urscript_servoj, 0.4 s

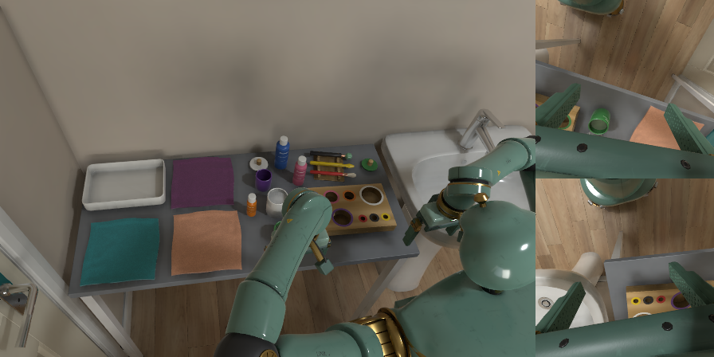R joints 128 16 -71 122 -105 125 -112, 347 -32 180, 0 0 -100, 0 100 0, 110. L joints 31 128 13 134 164 -98 71, 359 312 181, 0 0 -100, 0 100 0, 110. Torso joints 140. Base. Camera 1 523 996, 58 -21 -79, -27 -96 6
servoj([2.2409, 0.2831, -1.2318, 2.1261, -1.8255, 2.1731, -1.9583]) # right
rq_move(0) # right
servoj([0.5431, 2.2282, 0.2199, 2.3373, 2.8543, -1.7026, 1.2315]) # left
rq_move(0) # left
set_torso([0.140])
set_base([0.000, 0.000, 0.0000])

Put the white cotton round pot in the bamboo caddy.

servoj([2.2430, 0.2792, -1.2310, 2.1236, -1.8238, 2.1747, -1.9569]) # right
servoj([0.5414, 2.2279, 0.2198, 2.3338, 2.8553, -1.7038, 1.2294]) # left
set_base([0.028, 0.053, 0.0002])
